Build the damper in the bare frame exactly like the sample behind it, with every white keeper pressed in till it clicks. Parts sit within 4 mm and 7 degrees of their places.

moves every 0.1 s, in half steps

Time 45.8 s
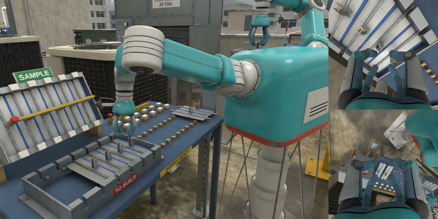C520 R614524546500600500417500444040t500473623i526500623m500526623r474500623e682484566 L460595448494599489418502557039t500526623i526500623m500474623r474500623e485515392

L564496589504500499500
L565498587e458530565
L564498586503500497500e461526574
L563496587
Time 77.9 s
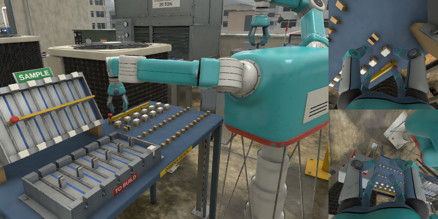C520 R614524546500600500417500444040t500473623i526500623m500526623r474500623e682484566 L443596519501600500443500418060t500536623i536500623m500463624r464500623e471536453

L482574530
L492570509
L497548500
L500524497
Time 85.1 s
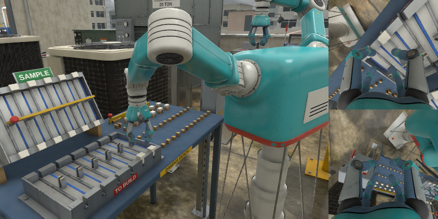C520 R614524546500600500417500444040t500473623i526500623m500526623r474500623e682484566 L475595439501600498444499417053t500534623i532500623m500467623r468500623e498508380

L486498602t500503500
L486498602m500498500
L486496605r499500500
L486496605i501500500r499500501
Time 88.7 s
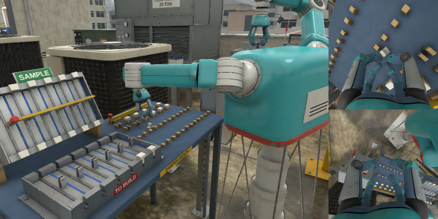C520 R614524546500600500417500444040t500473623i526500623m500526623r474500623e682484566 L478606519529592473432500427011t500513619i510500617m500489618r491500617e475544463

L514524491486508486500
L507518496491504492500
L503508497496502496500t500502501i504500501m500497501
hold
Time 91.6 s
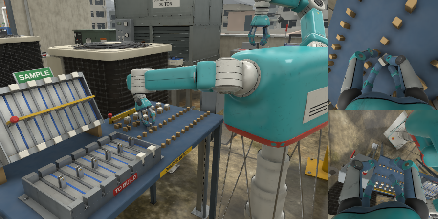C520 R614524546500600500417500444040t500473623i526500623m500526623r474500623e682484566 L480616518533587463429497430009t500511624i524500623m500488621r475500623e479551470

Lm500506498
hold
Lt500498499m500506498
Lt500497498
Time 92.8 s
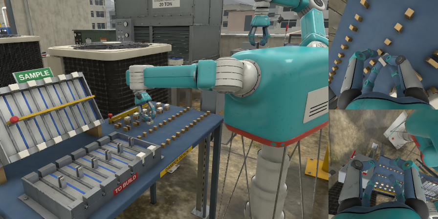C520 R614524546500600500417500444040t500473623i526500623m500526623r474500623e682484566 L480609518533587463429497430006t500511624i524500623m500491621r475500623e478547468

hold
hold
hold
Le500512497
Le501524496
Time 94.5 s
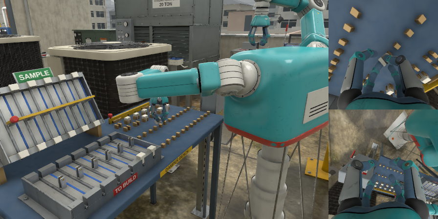C520 R614524546500600500417500444040t500473623i526500623m500526623r474500623e682484566 L493606510495600497433494426006t500511624i524500623m500491621r475500623e470550445

L547500476521500527500e503540477
L547500476521502527500e525620483
L537504477521498524500e542646483
L525512480521494524500e545618483
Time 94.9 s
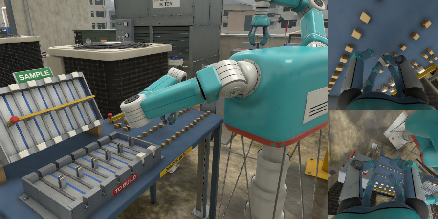C520 R614524546500600500417500444040t500473623i526500623m500526623r474500623e682484566 L501607507479597511434494425006t500511624i524500623m500491621r475500623e475570441

L518516487520496525500e535578487
L511520491518498524500e527552484
L504518496517498520500e518534484
L501512499513500516500e513522487
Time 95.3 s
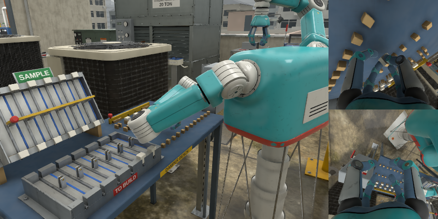C520 R614524546500600500417500444040t500473623i526500623m500526623r474500623e682484566 L503611505461589525437494423006t500511624i524500623m500491621r475500623e481583437

L503506500507500510500e508514494
hold
hold
L499498501
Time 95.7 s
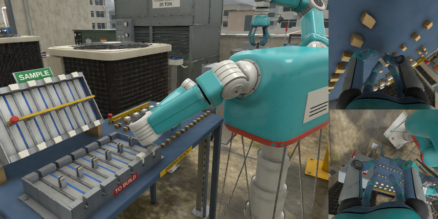C520 R614524546500600500417500444040t500473623i526500623m500526623r474500623e682484566 L503612505458587526437493423006t500511623i524500623m500491621r475500623e482584436

L500502508501494501500e511516511
L503504514503488503500e524532518
L504510516503486503500e527534518
L501514513503490503500e523526511
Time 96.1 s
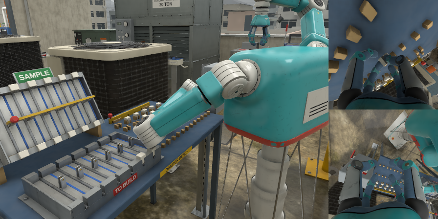C520 R614524546500600500417500444040t500473623i526500623m500526623r474500623e682484566 L502613507454585525443493418006t500511623i525500623m500491621r475500623e485588439

R501498499 L501498499500500500500
hold
hold
hold
hold
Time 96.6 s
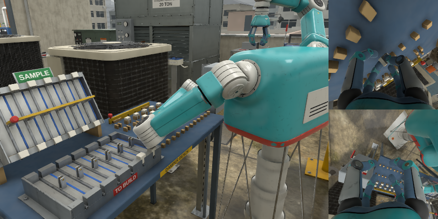C520 R614524546500600500417500444040t500473623i526500623m500526623r474500623e682484566 L502612507454585524443493418006t500511623i525500623m500491621r475500623e485588439

L501496499500512500500
L501492499500522500500
L500488497500528500500
L500488497500530500500
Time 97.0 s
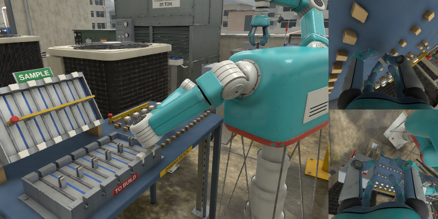C520 R614524546500600500417500444040t500473623i526500623m500526623r474500623e682484566 L502611507459585532430493429006t500511623i525500623m500491621r475500623e483586436

L500486497500530500500
L500486497501532499500
L500484497501534499500
L499484496500534500500e480462463
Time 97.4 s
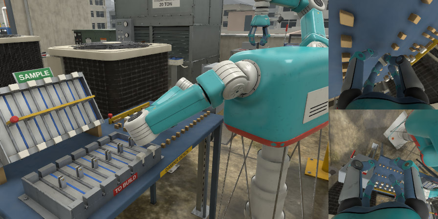C520 R614524546500600500417500444040t500473623i526500623m500526623r474500623e682484566 L502608507468585541415493448006t500511623i525500623m500491621r475500623e479580429

L494486492500534500500
L491490489500536500500
L489494486500536500500
L489496486501536499500
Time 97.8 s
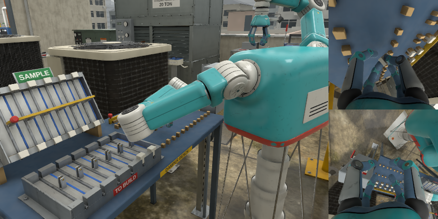C520 R614524546500600500417500444040t500473623i526500623m500526623r474500623e682484566 L500607505480586548404493473006t500511623i525500623m500491621r475500623e476571418

L490498487503534500500
L491502489501534501500
L491506492500534500500
L494508494500534500500e497464477
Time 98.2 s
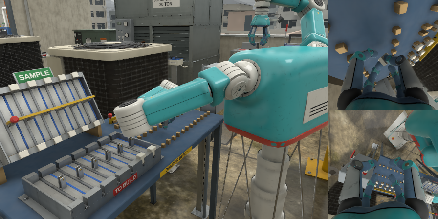C520 R614524546500600500417500444040t500473623i526500623m500526623r474500623e682484566 L499608503494585552400494498006t500511623i525500623m500491621r475500623e475563409

L497506497500534500500
L499506499500532500500
L500506500500530500500
L500504500500530500500
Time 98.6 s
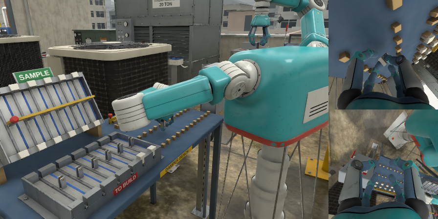C520 R614524546500600500417500444040t500473623i526500623m500526623r474500623e682484566 L499610503506585552403494522006t500511624i525500623m500491621r475500623e475558406

L500502500500528500500
L499502499500526500500
L499500499500516500500
hold
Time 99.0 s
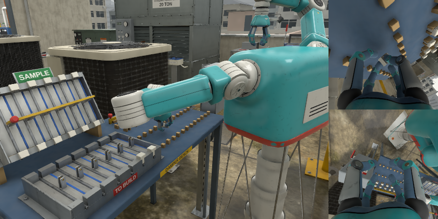C520 R614524546500600500417500444040t500473623i526500623m500526623r474500623e682484566 L498611503514585550407494537006t500511624i525500623m500491621r475500623e474556406

L501498499
hold
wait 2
L500510500
L500522500
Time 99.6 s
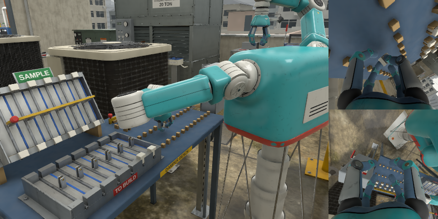C520 R614524546500600500417500444040t500473623i526500623m500526623r474500623e682484566 L498612503514585550407494537006t500511623i525500623m500491621r475500623e475556406

L501526499
L501522499
L501512499
hold
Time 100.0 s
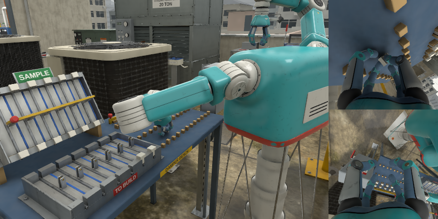C520 R614524546500600500417500444040t500473623i526500623m500526623r474500623e682484566 L499617503514585550407494537006t500511623i525500623m500491621r475500623e475560406

hold
hold
L500498500t500505499i504500500m500496500r497500500
hold
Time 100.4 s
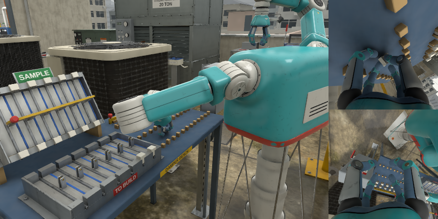C520 R614524546500600500417500444040t500473623i526500623m500526623r474500623e682484566 L499617503514585550407494537008t500512623i525500623m500491621r474500623e475560406

Lt500505499
Lt500505499m500496500
Lt500507500i502500500m500496500
Lt500507501i502500500
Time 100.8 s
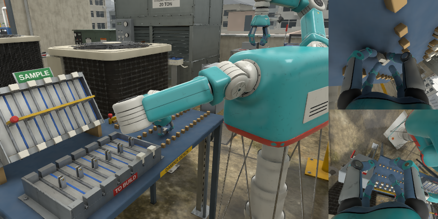C520 R614524546500600500417500444040t500473623i526500623m500526623r474500623e682484566 L499617503514585550407494537019t500519622i528500623m500486621r472500623e475560406

Li503500500m500496500
hold
Lm500496499
hold
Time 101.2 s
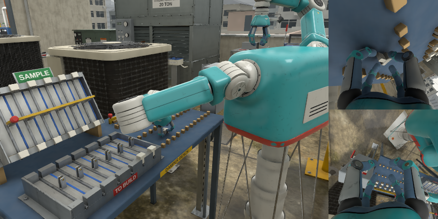C520 R614524546500600500417500444040t500473623i526500623m500526623r474500623e682484566 L499617503514585550407494537028t500523623i529500623m500482620r472500623e475560406

Li502500501m500497499
Li501500501m500496500
Li500500502m500493501
L500492497
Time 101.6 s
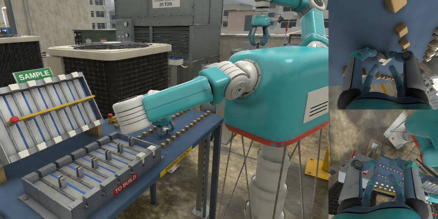C520 R614524546500600500417500444040t500473623i526500623m500526623r474500623e682484566 L499617503514585550407494537033t500523623i528500624m500477620r472500623e475560406

L501488499
L500484500496500501500i499500500
L500480500489500503500i499500499m500500502
L503476503480502506500
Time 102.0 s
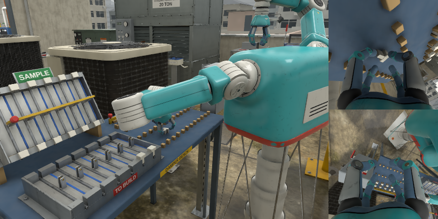C520 R614524546500600500417500444040t500473623i526500623m500526623r474500623e682484566 L498614503513587547407494537036t500523623i528500624m500474621r472500623e474558408

L504476504472502509500i500500499
L503478508468502510500m500501501
L506480511468504510500
L507484513466504511500
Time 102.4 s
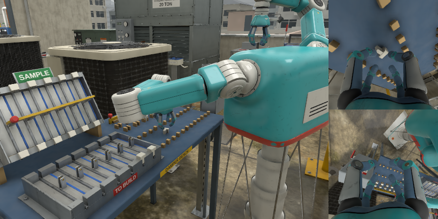C520 R614524546500600500417500444040t500473623i526500623m500526623r474500623e682484566 L499609504507597523409497540035t500523623i528500623m500475623r472500623e471558422

L507488510466502511500
L506492508469502509500
L504494507473502507500
L503494506483502506500
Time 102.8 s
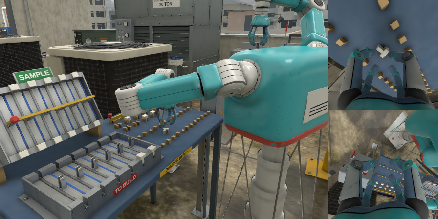C520 R614524546500600500417500444040t500473623i526500623m500526623r474500623e682484566 L500608506501600501409500542035t500523623i528500623m500475623r472500623e471559438

hold
hold
hold
hold
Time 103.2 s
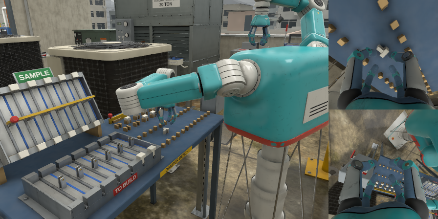C520 R614524546500600500417500444040t500473623i526500623m500526623r474500623e682484566 L500608506500600499409500542035t500523623i528500623m500475623r472500623e471559440

Lt500508500i508500500m500494500r509500500
Lr510500500
hold
hold
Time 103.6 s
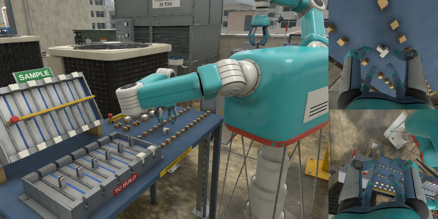C520 R614524546500600500417500444040t500473623i526500623m500526623r474500623e682484566 L500608506500600500409500542048t500531623i535500623m500469623r481500623e471559440

hold
hold
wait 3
L500508500490496504500
L501518501479494510500
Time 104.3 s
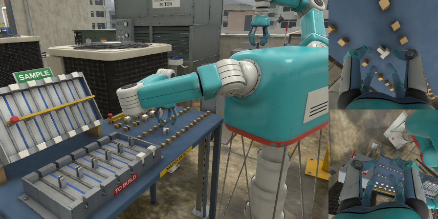C520 R614524546500600500417500444040t500473623i526500623m500526623r474500623e682484566 L500609506499600497409501541049t500531623i536500623m500469623r482500623e472559442

L503522506473494513500e509496557
L503520506473494513500e509484559
L501520504482494510500e509488545
L501522501489496506500e506496525
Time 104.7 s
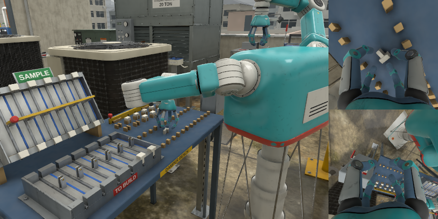C520 R614524546500600500417500444040t500473623i526500623m500526623r474500623e682484566 L500615507491597477407500537049t500531623i536500623m500469623r482500623e474558453

L501520499e503498511
L501516499e500496503
L499508499
hold
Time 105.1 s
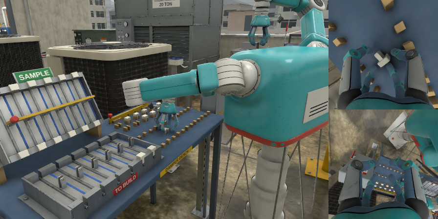C520 R614524546500600500417500444040t500473623i526500623m500526623r474500623e682484566 L500618507490597476407500537049t500531623i536500623m500469623r482500623e474557455

L501498499
hold
Lt500493500m500504501
Lt500494501m500503501
Lt500494501m500503501
Lt500493500m500503501
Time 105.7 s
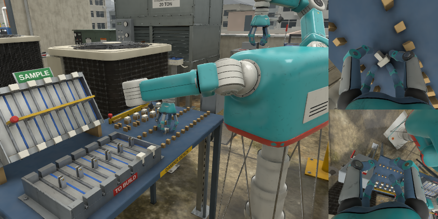C520 R614524546500600500417500444040t500473623i526500623m500526623r474500623e682484566 L500618507490597476407500537041t500525624i536500623m500472624r482500623e474557455

Lt500493499m500503501
Lm500503501
Lm500503501
Lm500504501
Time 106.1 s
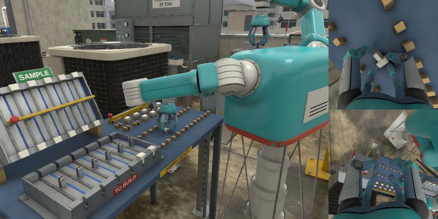C520 R614524546500600500417500444040t500473623i526500623m500526623r474500623e682484566 L500618507490597476407500537032t500519623i536500623m500474625r482500623e474557455

hold
Lm500504501
Lm500504500
Lm500505500
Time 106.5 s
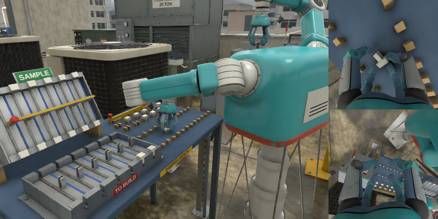C520 R614524546500600500417500444040t500473623i526500623m500526623r474500623e682484566 L500618507490597476407500537027t500519623i536500623m500478627r482500623e474557455

Lm500506499
L500496500t500499500m500506499
L500490500m500506498
L501480499t500497499
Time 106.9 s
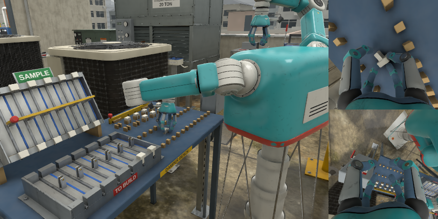C520 R614524546500600500417500444040t500473623i526500623m500526623r474500623e682484566 L500618507490597476407500537025t500520624i536500623m500481627r482500623e474557455

L500466497t500496499
L501456499t500494498e494468503
L501468499t500493498
hold
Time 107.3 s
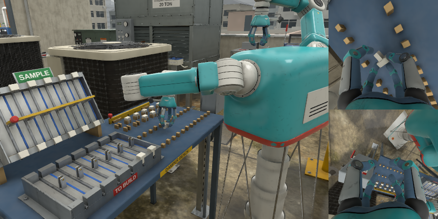C520 R614524546500600500417500444040t500473623i526500623m500526623r474500623e682484566 L500611507490597476407500537024t500518623i536500623m500480627r482500623e473552455

hold
hold
L500490500504490499500
L500482500510482496500
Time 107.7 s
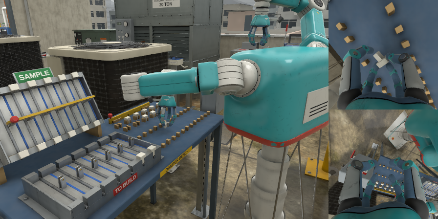C520 R614524546500600500417500444040t500473623i526500623m500526623r474500623e682484566 L500609507492597478405500532024t500517623i536500623m500479627r482500623e473552454

L500476497514478494500
L496474496517476494500
L486476500517474494500
L476478502516474496500
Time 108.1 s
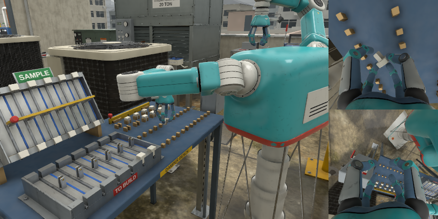C520 R614524546500600500417500444040t500473623i526500623m500526623r474500623e682484566 L498605507499599489401501514024t500517623i536500623m500479627r482500623e471549447

L465486502517474497500
L458494503518474499500
L456498504520472500500
L456498504520470500500
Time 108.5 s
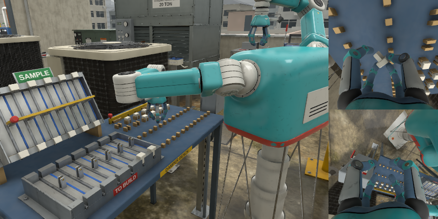C520 R614524546500600500417500444040t500473623i526500623m500526623r474500623e682484566 L489604508501600504400501493024t500517623i536500623m500479627r482500623e469548438

L456498504520470500500
L456496504520472503500
L458496503521472504500
L458498503521470504500
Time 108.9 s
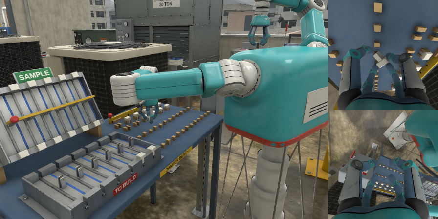C520 R614524546500600500417500444040t500473623i526500623m500526623r474500623e682484566 L479604510497598519404502472024t500517623i536500623m500479627r482500623e469547429

L458498503520470506500
L458498506518470507500
L458498506518470507500
L459498504517472508500
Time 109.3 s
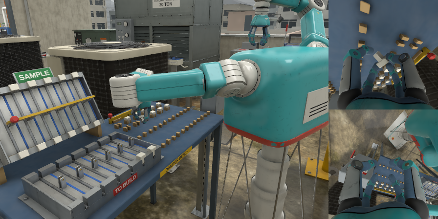C520 R614524546500600500417500444040t500473623i526500623m500526623r474500623e682484566 L469604511486594530413503451024t500517623i536500623m500479627r482500623e469547424

L458498503518472510500
L458498506517472511500
L460498506516472510500
L462498504514474511500
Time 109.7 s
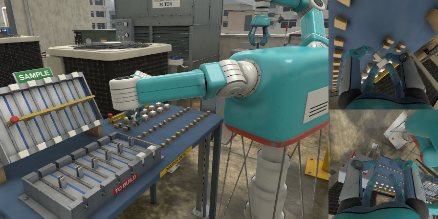C520 R614524546500600500417500444040t500473623i526500623m500526623r474500623e682484566 L460604513472588537425504434024t500517623i536500623m500479627r482500623e470548421

L466500503513474513500
L472502503513476513500e501510504
L480506503511476511500e501514507
L487512501510478510500e501518507
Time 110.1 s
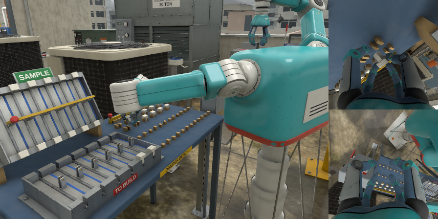C520 R614524546500600500417500444040t500473623i526500623m500526623r474500623e682484566 L454605513458582538436504423024t500517623i536500623m500479627r482500623e470551421

L494512500507484507500
L497508500503492506500
hold
hold
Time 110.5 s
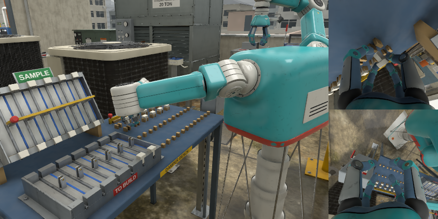C520 R614524546500600500417500444040t500473623i526500623m500526623r474500623e682484566 L453607514452579537442504418024t500517623i536500623m500479627r482500623e470553423

hold
L501506499501500501500
L501514499e504522496
L503518500501500501500e506528497
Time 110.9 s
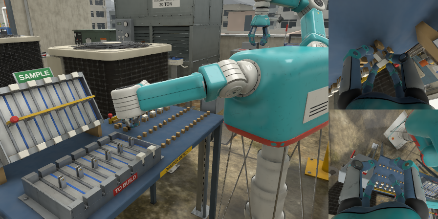C520 R614524546500600500417500444040t500473623i526500623m500526623r474500623e682484566 L453610514452579538442504418024t500517623i536500623m500479627r482500623e471555422

L501516499e506524497
L501516499e506524497
L500516500e506524497
hold
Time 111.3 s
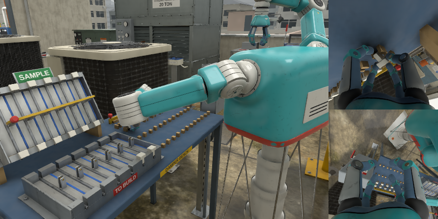C520 R614524546500600500417500444040t500473623i526500623m500526623r474500623e682484566 L453614514451579538442504418024t500517623i536500623m500479627r482500623e472561422

hold
hold
Lt500505499m500496500
L500498497
Lt500505499
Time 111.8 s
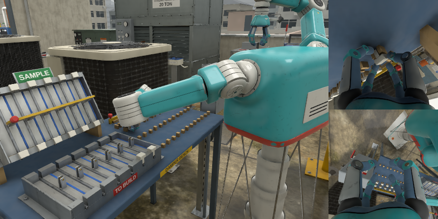C520 R614524546500600500417500444040t500473623i526500623m500526623r474500623e682484566 L453614514451579538442504418031t500521622i536500623m500477627r482500623e472561422

Lt500506499m500496499
Lt500508500
Lt500509501m500496499
Lt500506501
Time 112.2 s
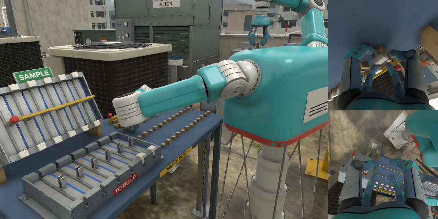C520 R614524546500600500417500444040t500473623i526500623m500526623r474500623e682484566 L453614514451579538442504418043t500530623i536500623m500473626r482500623e472561422

Lm500497499
Lm500497499
Lm500497499
Lm500497499
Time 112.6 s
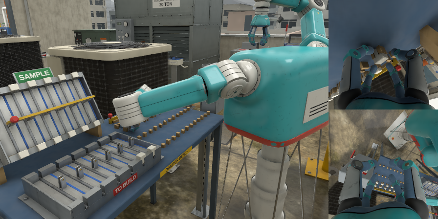C520 R614524546500600500417500444040t500473623i526500623m500526623r474500623e682484566 L453614514451579538442504418048t500531623i536500623m500470625r482500623e472561422

Lm500497499
Lt500502500i498500500m500497499r486500500
L501494499t500505500i501500500m500494499r481500500
L501490499
